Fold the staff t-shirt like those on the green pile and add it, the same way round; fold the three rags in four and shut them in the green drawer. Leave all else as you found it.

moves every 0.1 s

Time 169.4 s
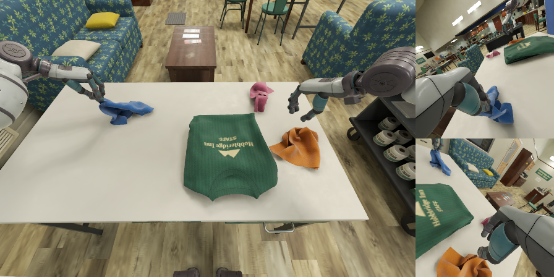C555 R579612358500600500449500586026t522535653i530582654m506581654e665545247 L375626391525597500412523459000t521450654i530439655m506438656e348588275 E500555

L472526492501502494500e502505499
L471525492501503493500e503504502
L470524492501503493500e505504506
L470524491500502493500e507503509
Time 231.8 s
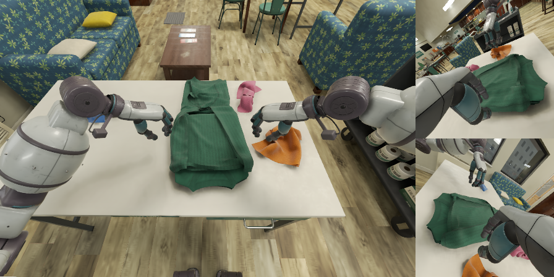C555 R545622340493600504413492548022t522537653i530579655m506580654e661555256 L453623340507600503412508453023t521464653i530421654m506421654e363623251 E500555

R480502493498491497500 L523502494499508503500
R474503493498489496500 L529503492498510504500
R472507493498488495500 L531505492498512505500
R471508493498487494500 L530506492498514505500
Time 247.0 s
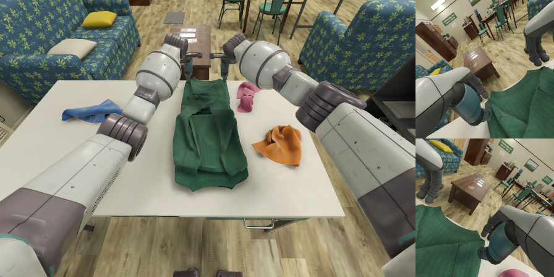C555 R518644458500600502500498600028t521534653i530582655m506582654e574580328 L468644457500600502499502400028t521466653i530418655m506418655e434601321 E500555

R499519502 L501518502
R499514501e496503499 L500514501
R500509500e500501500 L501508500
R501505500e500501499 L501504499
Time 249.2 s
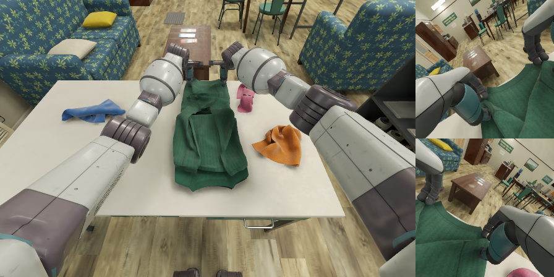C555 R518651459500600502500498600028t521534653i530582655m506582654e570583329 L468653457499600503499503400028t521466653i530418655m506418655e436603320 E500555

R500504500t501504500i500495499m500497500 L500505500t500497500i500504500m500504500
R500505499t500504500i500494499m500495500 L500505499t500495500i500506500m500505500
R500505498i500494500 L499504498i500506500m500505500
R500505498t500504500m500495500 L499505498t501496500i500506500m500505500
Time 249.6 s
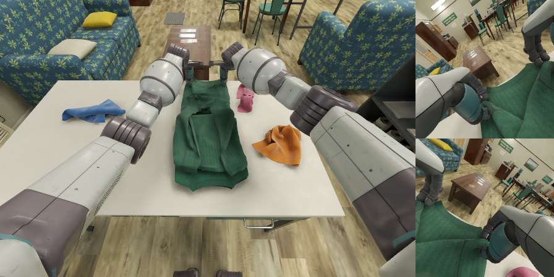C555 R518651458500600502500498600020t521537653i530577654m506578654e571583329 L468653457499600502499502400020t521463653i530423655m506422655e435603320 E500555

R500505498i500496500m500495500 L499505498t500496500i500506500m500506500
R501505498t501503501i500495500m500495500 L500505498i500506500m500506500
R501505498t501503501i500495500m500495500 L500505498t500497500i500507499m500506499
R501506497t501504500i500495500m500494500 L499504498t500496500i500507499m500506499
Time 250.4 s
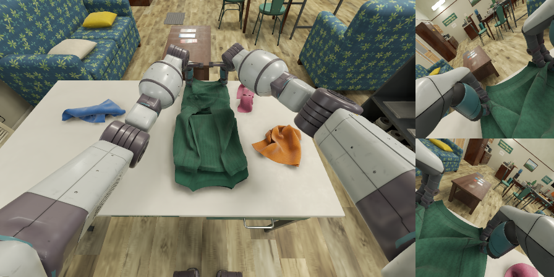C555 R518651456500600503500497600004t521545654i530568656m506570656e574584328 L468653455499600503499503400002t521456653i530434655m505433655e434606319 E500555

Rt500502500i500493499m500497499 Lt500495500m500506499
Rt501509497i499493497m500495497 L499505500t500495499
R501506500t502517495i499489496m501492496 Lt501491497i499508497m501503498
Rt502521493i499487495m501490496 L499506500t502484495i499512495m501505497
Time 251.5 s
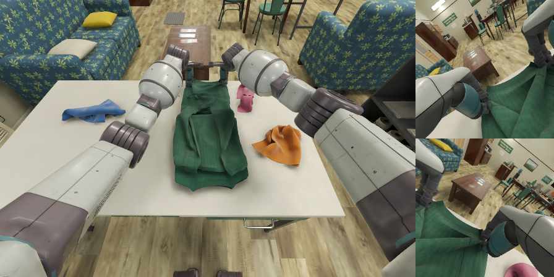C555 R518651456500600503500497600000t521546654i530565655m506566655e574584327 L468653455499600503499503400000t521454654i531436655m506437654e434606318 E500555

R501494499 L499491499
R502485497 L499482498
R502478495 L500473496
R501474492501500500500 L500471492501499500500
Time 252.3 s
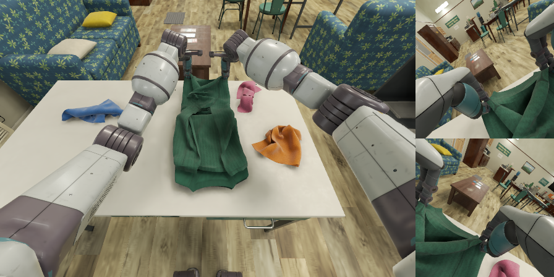C555 R518634449500600505501495600000t521546654i530565655m506564655e586579325 L468634448500600505500505400000t521453654i531436655m506438654e429608316 E500555

R500483486500500500500e514497496 L500484486500500500500e486501497
R501486490 L500487490e483496499
R499492492 L500493493e486496500
R499497496 L500498496e493498500
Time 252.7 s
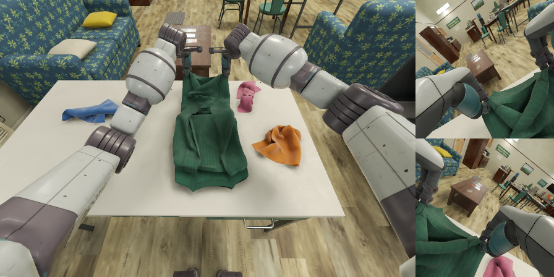C555 R518628445500600506501494600000t521546654i530565655m506564655e591579324 L468628444500600506500506400000t521453654i531436655m506438654e423608315 E500555

hold
hold
hold
hold
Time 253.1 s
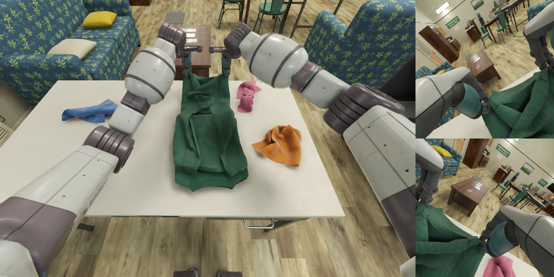C555 R518628444500600505501495600000t521546654i530565655m506564655e591578324 L468628443500600505500505400000t521453654i531436655m506438654e422608315 E500555

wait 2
R501499499 L500499499
R501492494501500500500 L500492494501500500500
R502483488502500500500 L500483487502500500500
R503474480503500500500 L501473478502500500500
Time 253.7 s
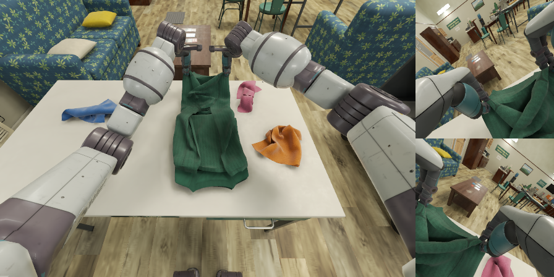C555 R518625442500600507501493600000t521546654i530565655m506564655e594578322 L468625441500600507500507400000t521453654i531436655m506438654e420609313 E500555

R504468474503500500500 L502466472503500500500
R503465471503499500500e526490491 L502464470503500500500
R503466470502500500500e525489491 L501466469503500500500
R504467469502500500500e524490490 L501468469502500501500
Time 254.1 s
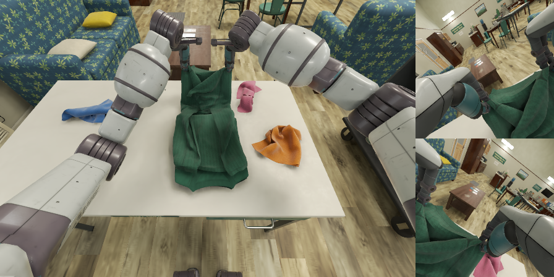C555 R520610431500599512500488599000t521546654i530565655m506564655e605574319 L469610429501599512500512401000t521453654i531436655m506438654e415612310 E500555

R503468468502500500500e523491489 L502468468502500501500
R503468467503499500500e523491488 L502468466503500500500
R503470466504498500500e523492488 L502470464504501500500
R503470464504498500500e523493487 L502471464504502500500
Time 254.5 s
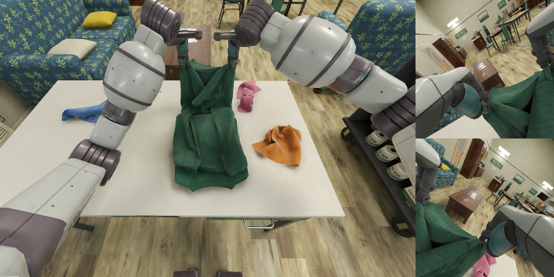C555 R521597417500598518499482598000t521546654i530565655m506564655e615571313 L470597415500598518499518402000t521453654i531436655m506438654e411614307 E500555

R503471464504499500500e521493487 L502472464504502500500
R503474467504499500500e518493488 L502475467504501500500
R502480471503499500500e516494489 L502480471503501500500
R501486478502499500500 L501485478502501500500
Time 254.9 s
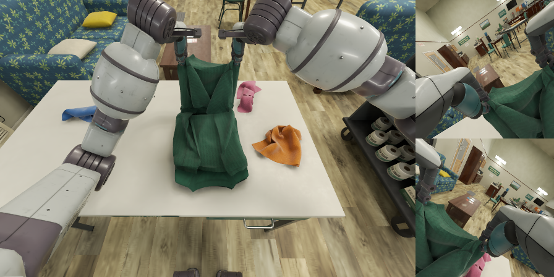C555 R523586403499597525497475597000t521546654i530565655m506564655e623569308 L471586401501597525497525403000t521453654i531436655m506438654e407616304 E500555

R501490485501499500500 L501489485
R500496492 L501496493500500500500
hold
L500500500
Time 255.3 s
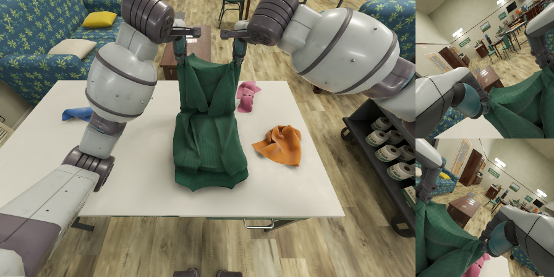C555 R523584398499597526497474596000t521546654i530565655m506564655e625568307 L471583397501597526497526404000t521453654i531436655m506438654e407616303 E500555

hold
R500499500
hold
hold
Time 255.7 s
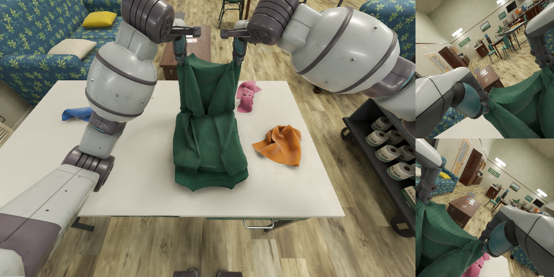C555 R523583399499597526497474597000t521546654i530565655m506564655e625568307 L471583397501597526497526403000t521453654i531436655m506438654e407616304 E500555

R500499500
hold
hold
hold
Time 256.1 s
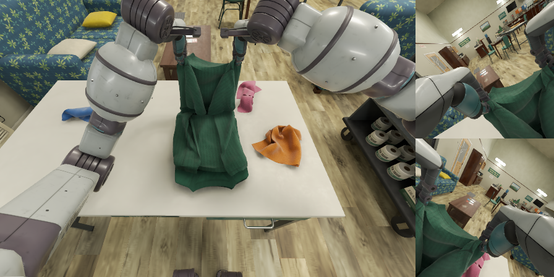C555 R523583398499597526497474597000t521546654i530565655m506564655e625568307 L471583397501597526497526403000t521453654i531436655m506438654e407616303 E500555

hold
B495500500
B482499500
L500499498 B467498499
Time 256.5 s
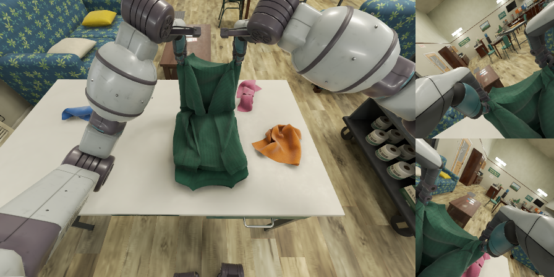C556 R523584398499597525497475597000t521546654i530565655m506564655e625568305 L471584396501597525497525403000t521453654i531436655m506438654e407616301 E500555

B454497499
B449497499
B451497499
B462498499
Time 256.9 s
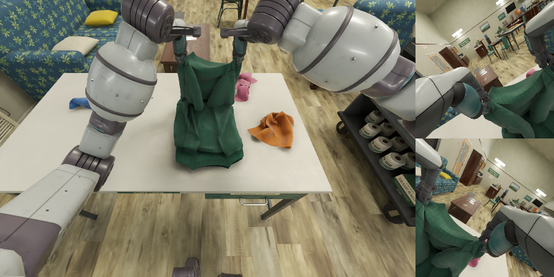C555 R523582399499596526497474596000t521546654i530565655m506564655e625568309 L471582397501596526497526404000t521453654i531436655m506438654e407616305 E500555

R500505506500500500500 B478499499
R500505507
hold
hold
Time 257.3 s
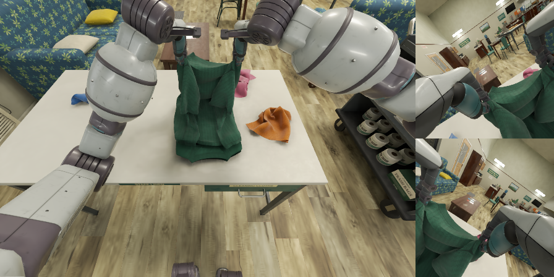C555 R523583399499596526497473596000t521546654i530565655m506564655e625568307 L471583397501597526497526403000t521453654i531436655m506438654e407616303 E500555

hold
hold
hold
hold
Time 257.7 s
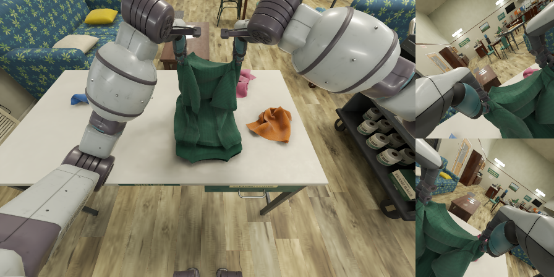C555 R523583399499596526497474596000t521546654i530565655m506564655e625568307 L471583397501597526497526403000t521453654i531436655m506438654e407616304 E500555

hold
hold
hold
hold
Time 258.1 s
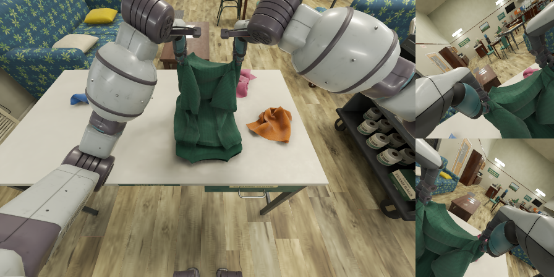C555 R523583399499597526497474596000t521546654i530565655m506564655e625568306 L471583397501597526497526403000t521453654i531436655m506438654e407616303 E500555

hold
hold
hold
hold
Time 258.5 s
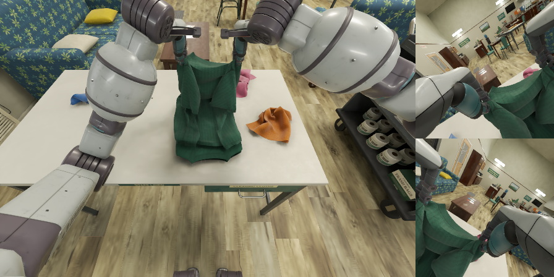C555 R523583399499596526497474596000t521546654i530565655m506564655e625568307 L471583397501597526497526403000t521453654i531436655m506438654e407616303 E500555

R500505494502499500500 L500505494502500500500
R499511488504498500500 L500511487504501500500
R499518481506498501500t502520493 L499519480506501500500
R499521477507497501500 L499521476507501500500
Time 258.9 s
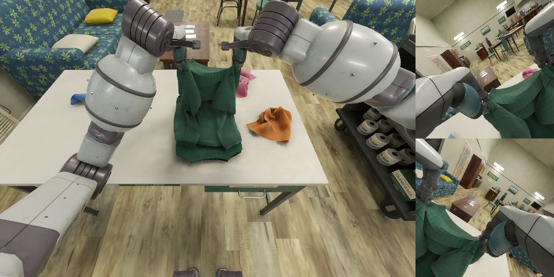C555 R523587394498595531495469595000t521546654i530565655m506564655e628571303 L471587392501595531496531405000t521453654i531436655m506438654e404621297 E500555

R499524475507497501500 L499524474508501499500
R500524475508497501500e515515477 L500524474508501499500
R499525475508497501500e515513477 L499525474508501500500
R500524475507496500500 L499525474508501500500
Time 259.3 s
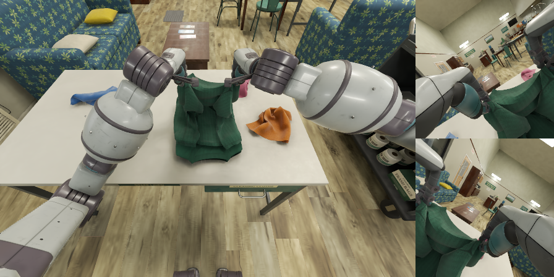C555 R522598384495591542491458590000t521546654i530565656m506564655e634578293 L471597382502591542495542409000t521453654i531436655m506438654e397631280 E500555

R500524475507496500500 L500525475507501500500
R500525476507497501500 L500525475507501500500
R500525476507498501500 L500525475507500499500e486514456
R500525476506498501500 L500526475506500499500
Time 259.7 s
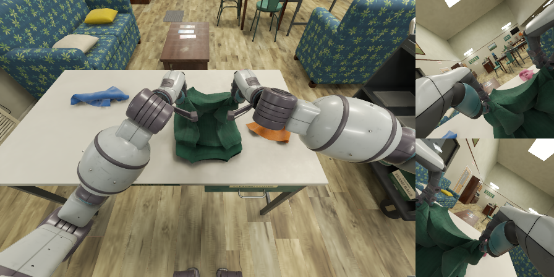C555 R522608374493586551488448585000t521546654i530565656m506564655e639585283 L470608371503586552494552415000t521453654i531436655m506438654e391639261 E500555

R501525475506499501500 L501526476506500500500
R502525476506499501500e508513477 L501526476506500500500
R501526476506499501500e507511478 L501526476506500499500
R501525476506499501500e506512477 L501525476506500499500
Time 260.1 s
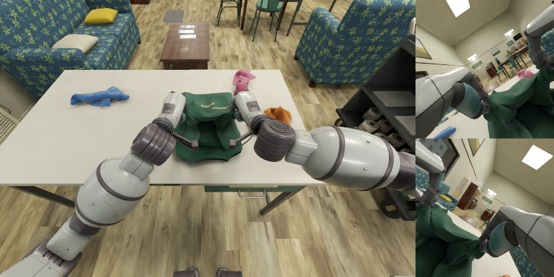C555 R523618364491580559487440579000t521546654i530565656m506564655e642591273 L471619361504581559495559420000t521453654i531436655m506438654e388643242 E500555

R501525475506499501500e505514477 L501525476506500500500
R501525476506499501500e504514478 L501525476506500500500
R501522478505499501500 L501523477506500500500
R501518481505500501500 L501519480505500500500
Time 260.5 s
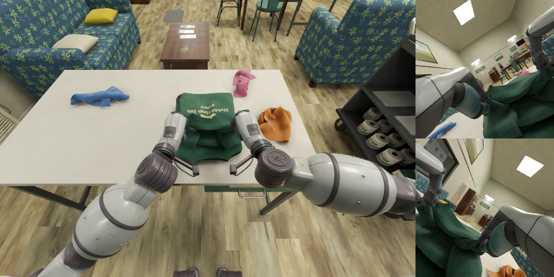C555 R523628354488575565487434574000t521547654i530565656m506564655e644596263 L471628351505575566495566425000t521453654i531436655m506438654e387645222 E500555

R500514486504500501500 L501515485504500500500
R500510490 L500510490503500500500
R500506495501500500500 L500506495
hold
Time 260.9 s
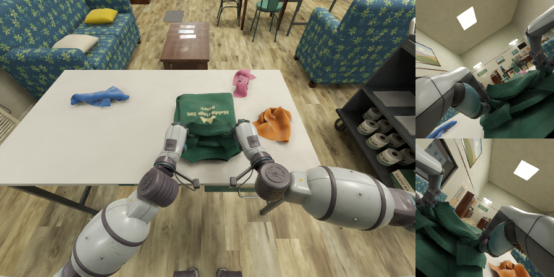C555 R523633350488572569487430571000t521547654i530565656m506564655e644599259 L472633346505572569494570428000t521453654i531436655m506438654e388646213 E500555

hold
hold
hold
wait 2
R500501501
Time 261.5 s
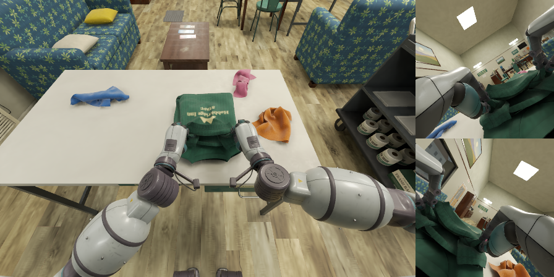C555 R523633350488572569487430571000t521547654i530565656m506564655e644599259 L472633346505572569495569428000t521453654i531436655m506438654e388646213 E500555

hold
hold
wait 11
R501498498503500501500 L499498499503499499500e500499495
R502495496506500501500 L498496497506499499500e502500487
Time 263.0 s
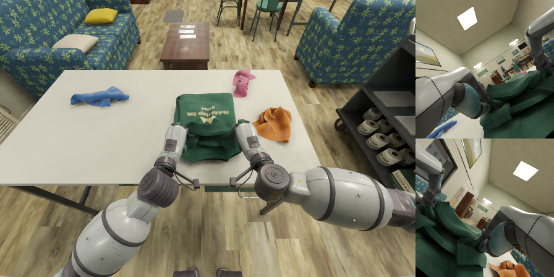C555 R523633350488571570488429570000t521547654i530565656m506564655e644600258 L472633346505571571495571429000t521453654i531436655m506438654e388645212 E500555

R502494493509500502500 L498495494510500499500
R502494492512500502500 L498494493512500499500
R502496492513500502500 L498495493513500499500
R502498493513500502500e499506492 L499497493514500499500e522504466
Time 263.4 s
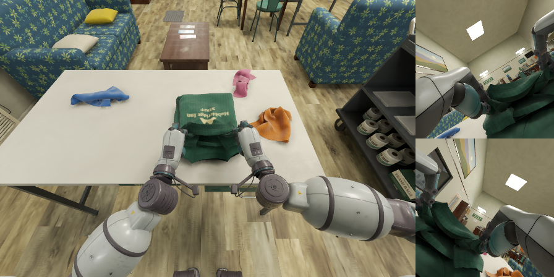C555 R524630347486558580490419558000t521547654i530565656m506564655e645602253 L471630344506559581497581441000t521453654i531436655m506438654e392646201 E500555

R502501494513500503500 L499501494514499499500e527505464
R501502495513500503500 L499503494513499499500
R501503495512500502500 L499504494512500500500
R500504495510500502500 L499505495511500500500
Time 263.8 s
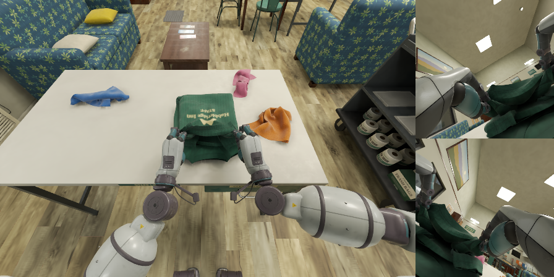C555 R525629345484542589493409541000t521547654i530565656m506564655e643605251 L470630342506542590497591458000t521453654i531436655m506438654e402648188 E500555

R500504497507500501500 L500505497508500499500
R500504499505500501500 L500503499505500499500
L500501499503500500500
R500501499501500500500
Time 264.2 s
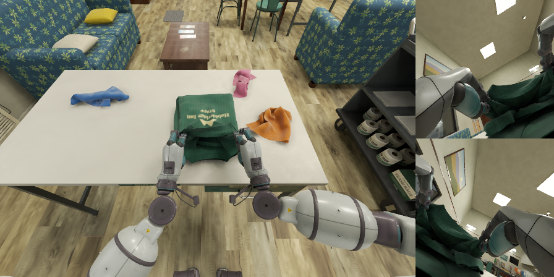C555 R525631344483535592494406534000t521547654i530565656m506564655e642607249 L470631341506534594498594466000t521453654i531436655m506438654e400647187 E500555

hold
R500500500
hold
hold
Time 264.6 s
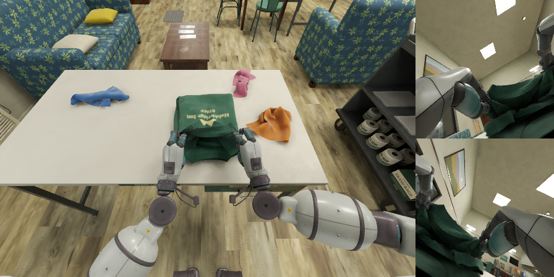C555 R525631344483534592494406534000t521547654i530565656m506564655e642607250 L470631341506534594498594466000t521453654i531436655m506438654e400647188 E500555

hold
R500500501
hold
hold
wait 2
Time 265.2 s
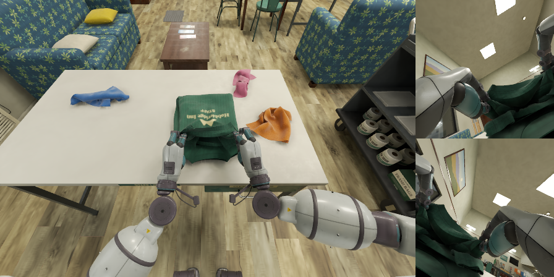C555 R525631345483534592494406534000t521547654i530565656m506564655e642607250 L470631341506534594498594466000t521453654i531436655m506438654e400647188 E500555

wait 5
R500502499499500500500 L500502500499500500500
R500504498498500500500 L500504499498500500500
R500505498497500499500 L500505498497500500500
R500505498497500499500 L500505498497500501500e508501492
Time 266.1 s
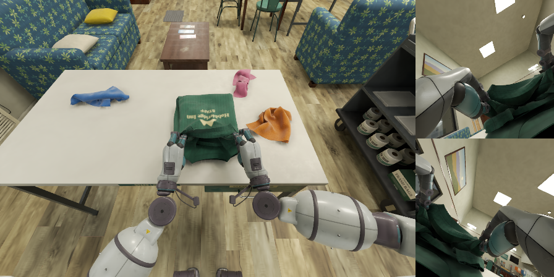C555 R525632344484537592493407536000t521547654i530565656m506564655e642607249 L470632340506537593498593463000t521453654i531436655m506438654e401647186 E500555

R500505498497500499500 L500505499497500501500
R500505498497500500500 L500504499497500500500
R500503498498500500500 L500502499
R500501499 L500501499499500500500
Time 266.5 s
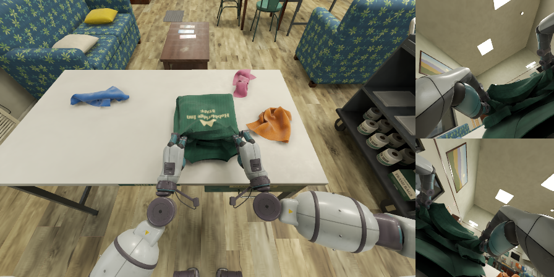C555 R525634343484540590493409540000t521547654i530565656m506564655e642607249 L470634340506540591498592460000t521453654i531436655m506438654e404647184 E500555

hold
hold
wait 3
R500500499
hold
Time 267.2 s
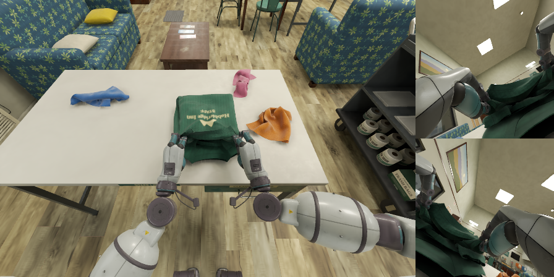C555 R525634343484540590493409540000t521547654i530565656m506564655e643607249 L470634340506541591497591459000t521453654i531436655m506438654e404647184 E500555

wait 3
R500499500t502517494i499489495m500497497 L500499500t502484495i498512496m500502499
R500498501t501506497i500499498m500504499 L500498501t501495498i499500499m500495500
R500498501t500495499i500509500m500511500 L500498501t500505499i499495498m500488500
R500498501t500491500i500510499m500512500 L500498501t500508500i499487501m500488500
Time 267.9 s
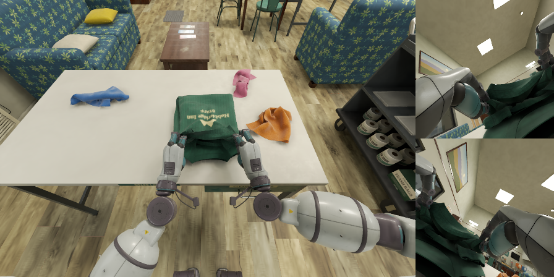C555 R525634343484540590493409540001t521547653i530568655m506569654e643607249 L470633340506541591497591460000t521453653i530434655m506434654e404647184 E500555

R500498501t500489500i500512499m500510500 L500498501t501510501i499483501m500488501
R500497501t500493500m500505500 L500498501i500490500m500494501
Rt500498500i500503500m500501500 L500498501t500502500i500498499
R500498501i500499500 L500498501
